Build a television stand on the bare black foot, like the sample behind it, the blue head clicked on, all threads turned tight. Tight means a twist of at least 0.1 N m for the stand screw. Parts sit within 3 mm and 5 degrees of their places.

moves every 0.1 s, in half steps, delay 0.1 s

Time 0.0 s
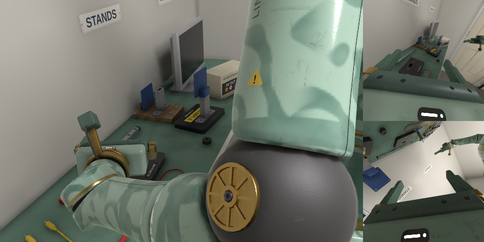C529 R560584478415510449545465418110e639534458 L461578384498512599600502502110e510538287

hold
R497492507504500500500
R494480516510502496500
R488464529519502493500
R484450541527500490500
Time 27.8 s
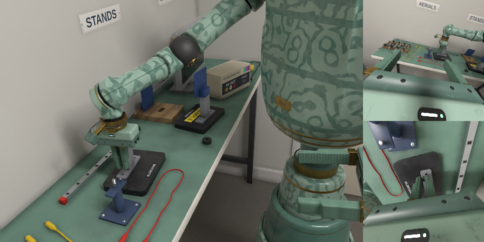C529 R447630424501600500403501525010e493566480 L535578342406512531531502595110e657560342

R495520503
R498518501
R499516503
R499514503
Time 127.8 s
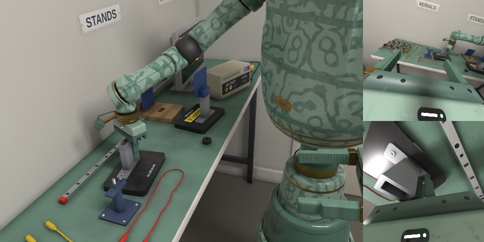C529 R451637446500600500434500575009e496572502 L535578342406512531531502595110e657560342

R500500500500412500500
R497498502500392500500
R498500501500388500500
R498500501500386500500
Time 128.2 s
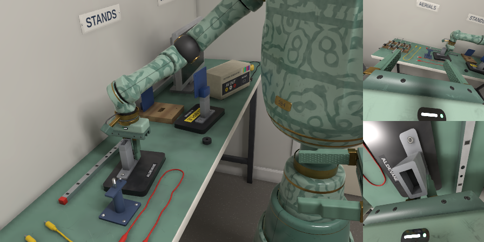C529 R451637446500600500405500531014e495571503 L535578342406512531531502595110e657560342

R498500501500394500500
R498498501500434500500
R500498500500482500486
R503500501500542500500
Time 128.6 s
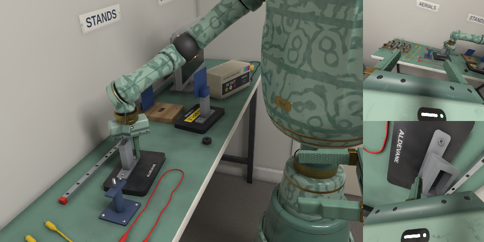C529 R451637446500600500408500462014e494570503 L535578342406512531531502595110e657560342

R502500499500588500500
R502500499500610500500
R503500501500610500500
R503500501500584500500
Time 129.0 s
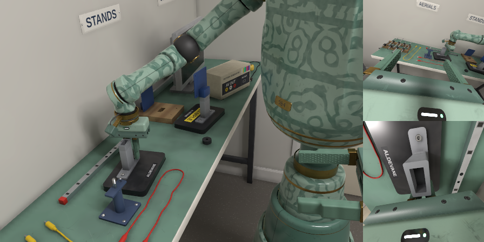C529 R451637446500600500403500523009e495570503 L535578342406512531531502595110e657560342

R500500500500488500500
R500500500500456500500
hold
hold
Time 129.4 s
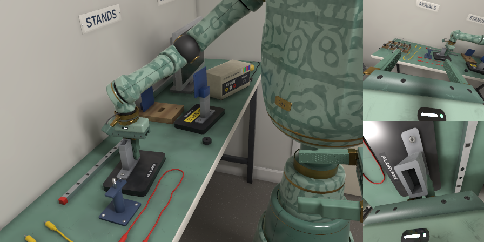C529 R451637446500600500403500526009e495571503 L535578342406512531531502595110e657560342

hold
R501502502500486500510
R501502502500470500505
R501504502500452500500
R498502501500436500500
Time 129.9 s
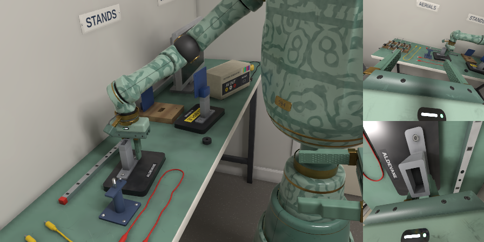C529 R451637446500600500401500516015e495571503 L535578342406512531531502595110e657560342

R498502501500428500500
R498502501500432500500
R498502501500456500500
R500502500500490500486
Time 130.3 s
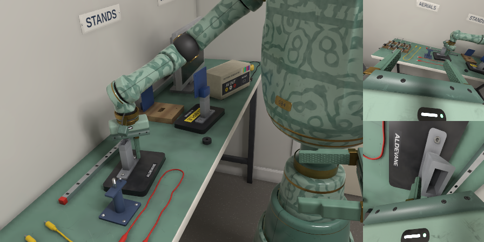C529 R451637446500600500404500474014e494570503 L535578342406512531531502595110e657560342

R502502499500544500500
R502502499500590500500
R502502499500610500500
R502502499500616500500
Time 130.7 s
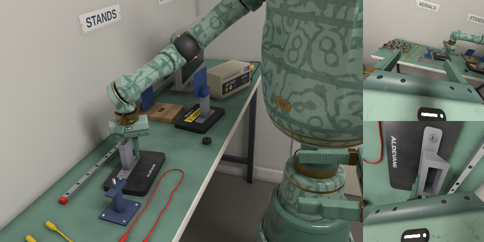C529 R451637446500600500402500482010e494570503 L535578342406512531531502595110e657560342

R502502499500616500500
R502502499500610500500
R502502499500570500500
R502502499500520500510
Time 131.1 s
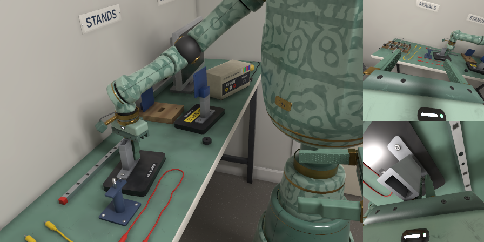C529 R451637446500600500426500567010e496572502 L535578342406512531531502595110e657560342

R500502500500460500504
R500502500500412500500
R498502501500390500500
R498502501500386500500
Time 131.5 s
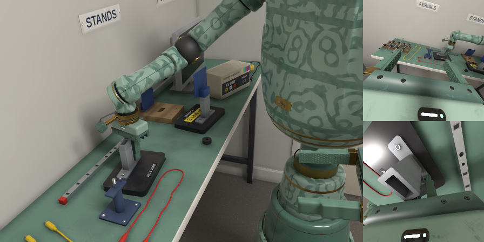C529 R451637446500600499414501551014e495571502 L535578342406512531531502595110e657560342

R498502501500386500500
R498502501500394500500
R500502500500432500500
R499502498500474500500
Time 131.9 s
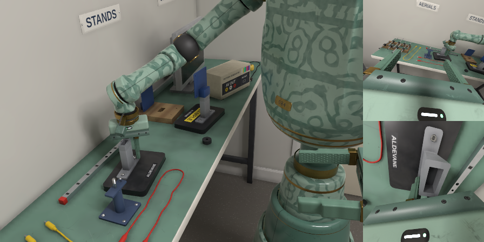C529 R451637446500600500402500481014e494570503 L535578342406512531531502595110e657560342

hold
hold
R502500499500548500487
R503498498500594500500
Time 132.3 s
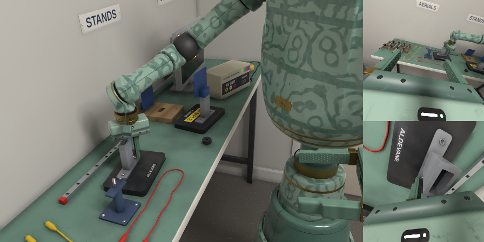C529 R451637446500600500408500461014e494570503 L535578342406512531531502595110e657560342

R502498499500614500500
R502498499498610501500
R503498501500584500500
R503498501500554500500
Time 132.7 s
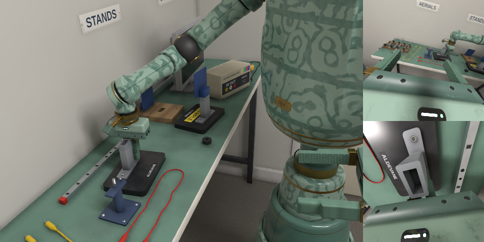C529 R451637446500600500406500533010e495571503 L535578342406512531531502595110e657560342

R502498499500542500500
R502498499500538500500
R502498499500538500500
R502498499500536500500
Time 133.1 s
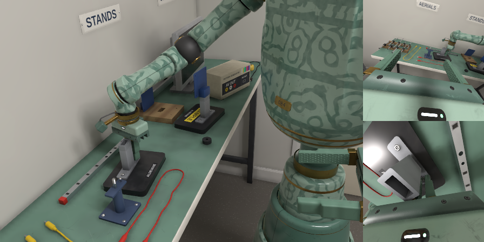C529 R451637446500600500423500563010e496571502 L535578342406512531531502595110e657560342

R502498499500522500500
R502498499499500498510
R500498500499454498504
R498500501500412500500
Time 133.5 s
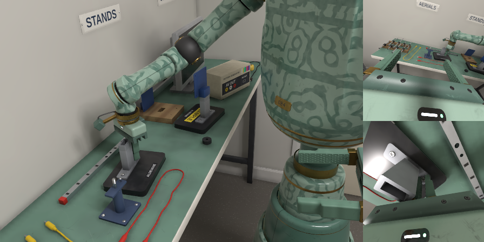C529 R451637446500600500434500575010e496572502 L535578342406512531531502595110e657560342

R499500503500392500500
R499500503500388500500
R498500501500386500500
R498500501500394500500
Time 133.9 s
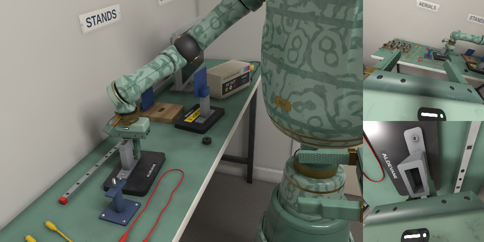C529 R451637446500600500402500522014e495570503 L535578342406512531531502595110e657560342

R498498501500432500500
hold
hold
hold
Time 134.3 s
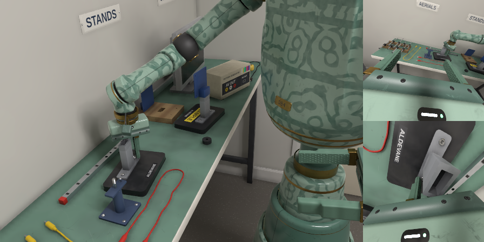C529 R451637446500600500408500461014e494570503 L535578342406512531531502595110e657560342

R502500499500546500486
R503500501500592500500
R502500499500612500500
R502500499500608500500
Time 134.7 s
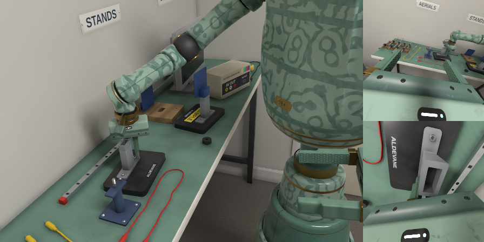C529 R451637446500600500400500493010e494570503 L535578342406512531531502595110e657560342

R502500499500582500500
R503500501500556500500
R503500501500542500500
R503500501500538500500
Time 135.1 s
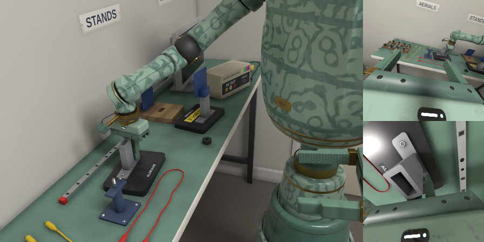C529 R451637446500600500412500548009e495571502 L535578342406512531531502595110e657560342

R502500499500538500500
R502500499500536500500
R502500499500522500500
R502500499500500500510
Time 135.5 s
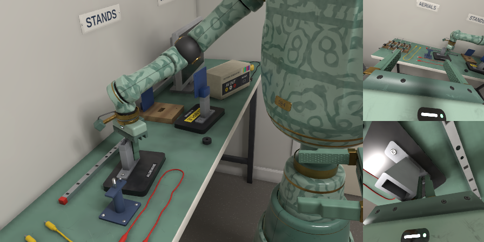C529 R451637446500600500430500571009e496572502 L535578342406512531531502595110e657560342

R500500500500454500505
R500500500500412500500
R498500501500392500500
R498500501500386500500
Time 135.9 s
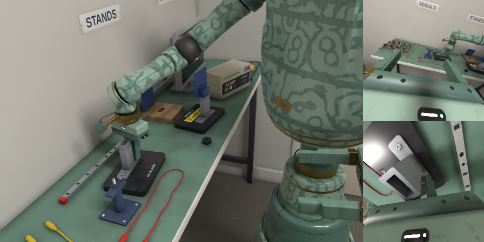C529 R451637446500600500414500551014e495571502 L535578342406512531531502595110e657560342

R497498502500386500500
R498498501500394500500
R500500500500432500500
R500500500500482500486
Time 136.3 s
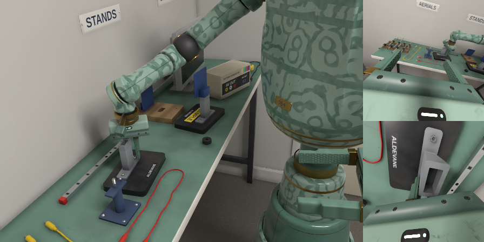C529 R451637446500600500404500472014e494570503 L535578342406512531531502595110e657560342

R501500502500542500500
R501498502500590500500
R502498499500610500500
R500500500500472500500
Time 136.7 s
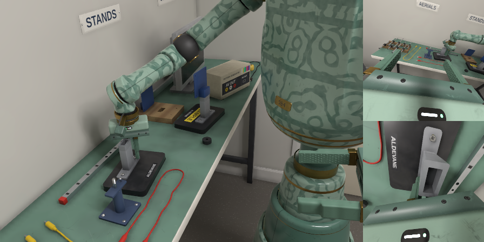C529 R451637446500600500400500493010e495570503 L535578342406512531531502595110e657560342

hold
hold
hold
hold
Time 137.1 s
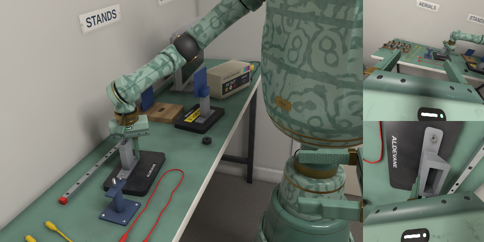C529 R451637446500600500402500481010e494570503 L535578342406512531531502595110e657560342

R500500500500486500510
R500500500500474500505
R500500500500472500500
R500500500500476500500
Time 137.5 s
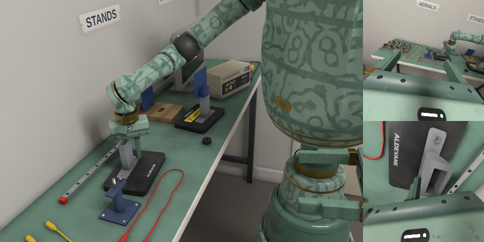C529 R451637446500600500404500471014e494570503 L535578342406512531531502595110e657560342

hold
R500500500500504500486
R502500499498546501500
R502500499498588501500
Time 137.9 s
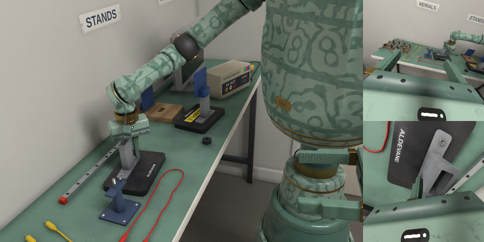C529 R451637446500600500407500463010e494570503 L535578342406512531531502595110e657560342

R503500501500610500500
R503500501500614500500
R503500501500614500500
R503500501500606500500
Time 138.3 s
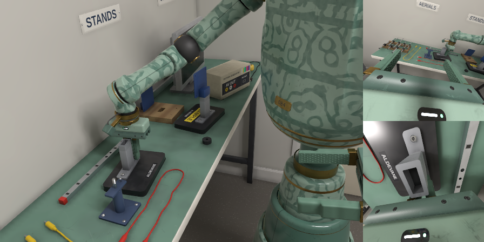C529 R451637446500600500406500534010e495571503 L535578342406512531531502595110e657560342

R502500499500568500500
R502500499499518498510
R500500500499460498504
R500500500500414500500
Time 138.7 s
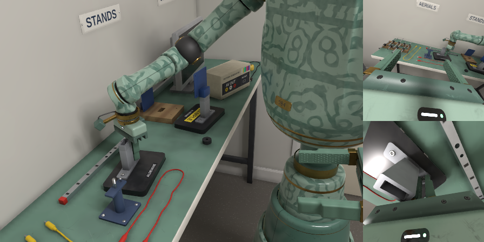C529 R451637446500600500432500574010e496572502 L535578342406512531531502595110e657560342

R498500501501390502500
R498500501500386500500
R497500502500386500500
R498500501500394500500
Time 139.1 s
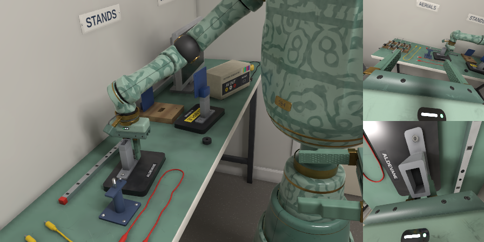C529 R451637446500600500402500521014e495571503 L535578342406512531531502595110e657560342

R500500500500432500500
hold
R498500501
R498500501500500500500
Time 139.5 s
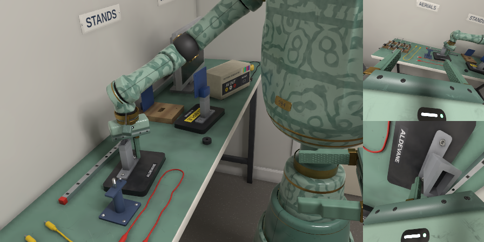C529 R451637446500600499408500461014e494570503 L535578342406512531531502595110e657560342

hold
hold
R502500499500546500486
R503498501500592500500
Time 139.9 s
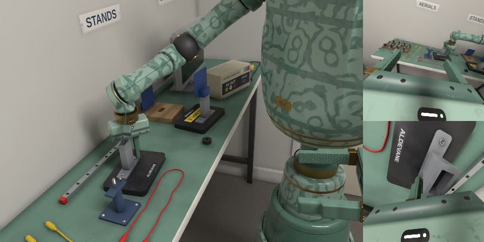C529 R451637446500600500408500461014e494570503 L535578342406512531531502595110e657560342

R503498501500612500500
R503498501500610500500
R500500500500462500500
hold
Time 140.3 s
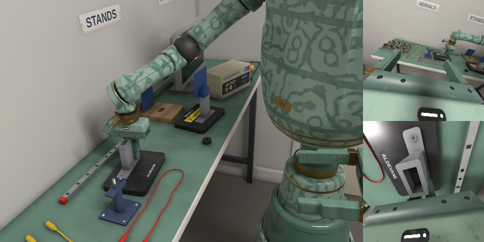C529 R451637446500600500403500523010e495571503 L535578342406512531531502595110e657560342

hold
hold
hold
R501500502500486500510
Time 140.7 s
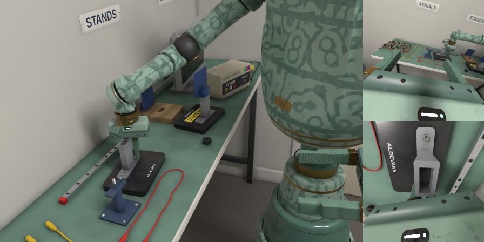C529 R451637446500600499400500497010e495570503 L535578342406512531531502595110e657560342

R501500502501470502504
R498502501501454502500
R499500498500446500500
R500500500500462500500
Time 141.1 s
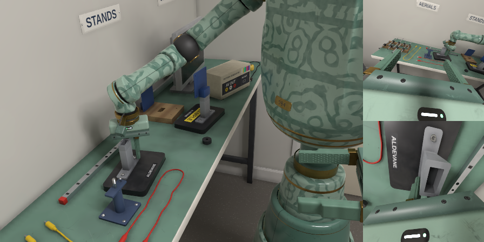C529 R451637446500600500403500477014e494570503 L535578342406512531531502595110e657560342

R500500500500494500486
R501500502500544500500
R501500502500588500500
R503500501500610500500
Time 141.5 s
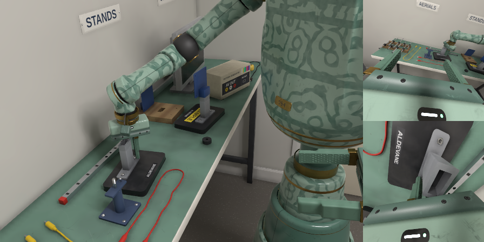C529 R451637446500600500404500474010e494570503 L535578342406512531531502595110e657560342

R502500499500616500500
R502500499500614500500
R503502501498606501500
R503502501498568501500
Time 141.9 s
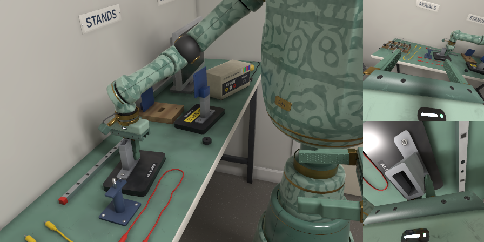C529 R451637446500600500415500552010e495571502 L535578342406512531531502595110e657560342

R502502499500526500510
R502502499500504500504
hold
hold
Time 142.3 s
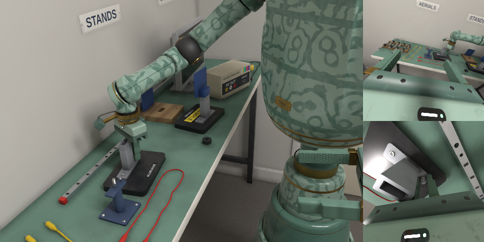C529 R451637446500600500434500575020e496572503 L535578342406512531531502595110e657560342

R500500500500494500500
R500500500502466499500
R499500503502434499500
R499498503500418500500
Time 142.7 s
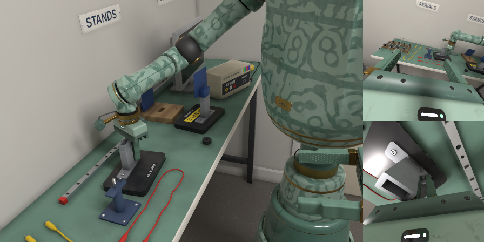C529 R451637446500600500427500568014e496572502 L535578342406512531531502595110e657560342

R499498503500420500500
R498498501500448500500
hold
hold
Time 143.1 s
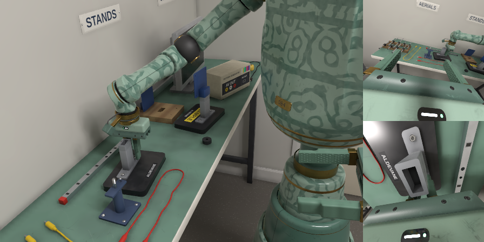C529 R451637446500600500403500526014e495571503 L535578342406512531531502595110e657560342

hold
R500490500
R500482500
R501478502501498502500
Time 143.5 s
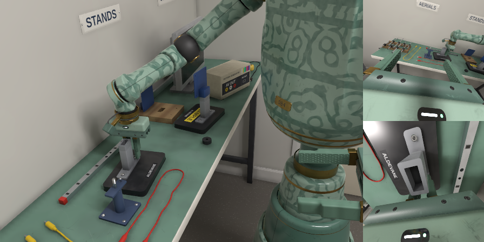C529 R451636446500600500403500522014e495571503 L535578342406512531531502595110e657560342

R503480508503494501500
R503482519505486504500
R503484531509480506500
R506486543513474509500
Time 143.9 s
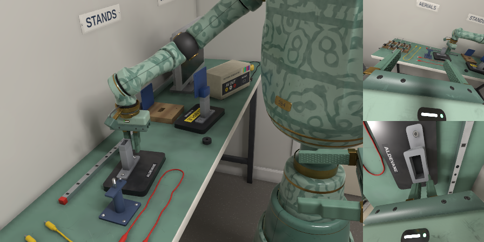C529 R451632449497600502401497515014e494569506 L535578342406512531531502595110e657560342

R506486551515468509500
R507484555515466509500
R508484557515468509540
R506486558515468509540
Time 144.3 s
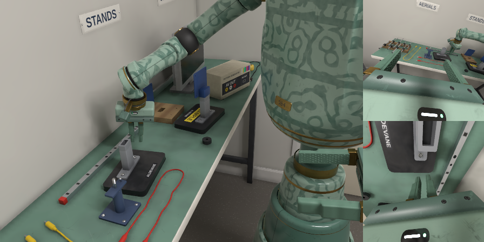C529 R453629459489599511401490492014e495567515 L535578342406512531531502595110e657560342

R506486561515468509540
R506484561515468509540
R507484562515468509540
R506486565517466508527
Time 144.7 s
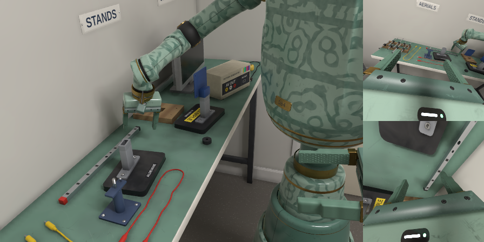C529 R454625472478596518407485467094e497564526 L535578342406512531531502595110e657560342

R504484566518468510500
R505484568517468508500
R505484571517468508500
R504482573517468508500
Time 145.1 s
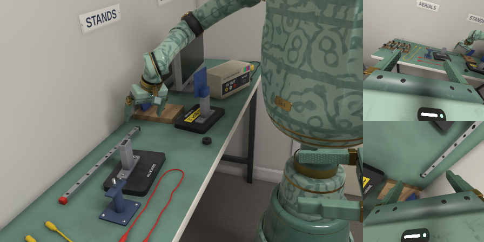C529 R455622487466591522419484443110e501558538 L535578342406512531531502595110e657560342

R504482576517468508500
R507482581516468506500
R507480586518468505500
R510480591518468505500
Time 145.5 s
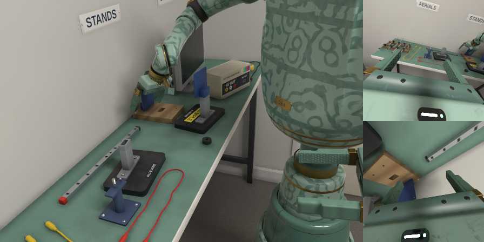C529 R455619501457587524434487426110e508548551 L535578342406512531531502595110e657560342

R514480593517468504500
R516480592515470502500
R518482584514474503500
R516486566511480502500
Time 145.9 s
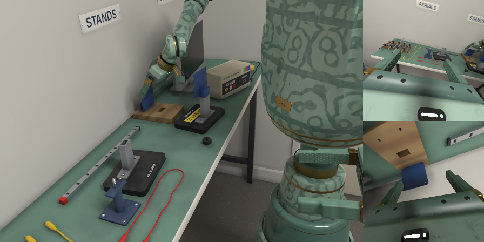C529 R458615521448583523453496412110e516531562 L535578342406512531531502595110e657560342

R512490545507488500500
R505494523
R502498506500498500500
R500500500
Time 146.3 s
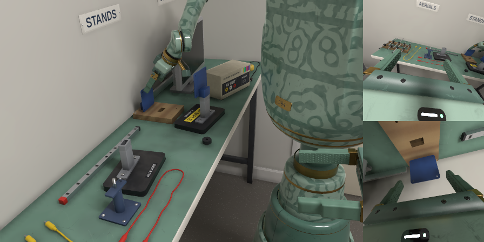C529 R461613531445581522463500407110e520521565 L535578342406512531531502595110e657560342

hold
R498502501
R489514505
R479530508
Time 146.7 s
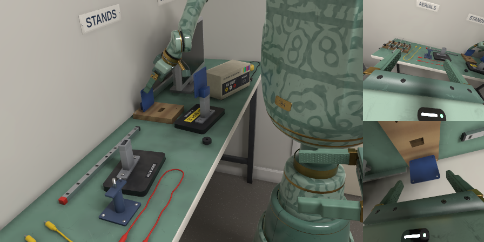C529 R460613531445581521463500407110e520520565 L535578342406512531531502595110e657560342

R470544512
R465550515
R468546513
R477532508
